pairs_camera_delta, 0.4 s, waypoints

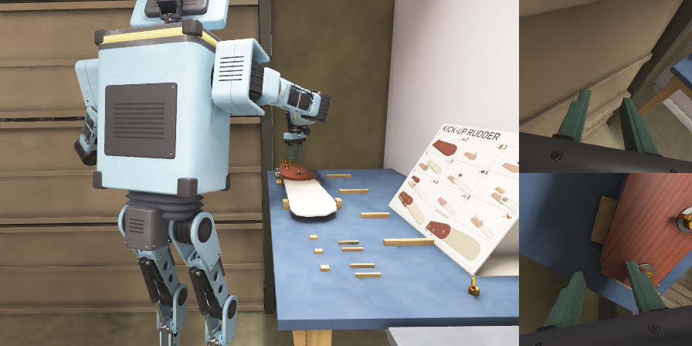R 165 -71 1498, 1 97 23, -70 17 -69, 48. L -312 -163 1528, 60 41 68, 69 15 -70, 35. Base. Camera 348, -2 -97 -23

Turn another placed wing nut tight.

R: position x=-25 y=+5 z=-19 rotation rx=-0.1 ry=-0.1 rz=-0.3 grip=+1 | L: position x=+0 y=+0 z=+0 rotation rx=-0.1 ry=-0.8 rz=-0.3 | base forward=+0 left=+0 turn_left=+0.0
